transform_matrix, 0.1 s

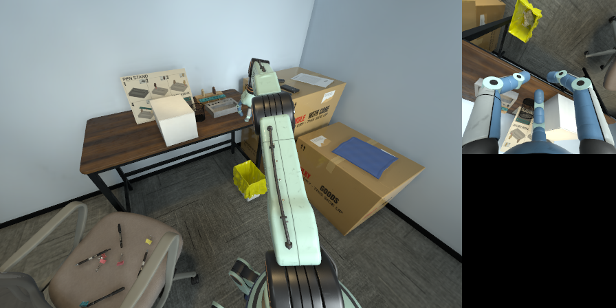R 396 -587 925, 22 -10 -97, 45 89 1, 32, tips 0 -25 146, 20 12 146, -20 12 146. Base. Head -58 42. Camera 32 139 1384, 40 -63 -67, -85 -53 0
matrix: -0.866 0.448 0.223 0.396 0.436 0.894 -0.103 -0.587 -0.246 0.008 -0.969 0.925; gripper: 0.032; thumb: 0.000 -0.025 0.146; index: 0.020 0.012 0.146; middle: -0.020 0.012 0.146
base: 0.000 0.000 0.000
head: -1.010 0.732

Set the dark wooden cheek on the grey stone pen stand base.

matrix: -0.837 0.479 0.263 0.393 0.457 0.878 -0.145 -0.607 -0.300 -0.001 -0.954 0.944; gripper: 0.034; thumb: 0.000 -0.025 0.147; index: 0.022 0.013 0.147; middle: -0.022 0.013 0.147
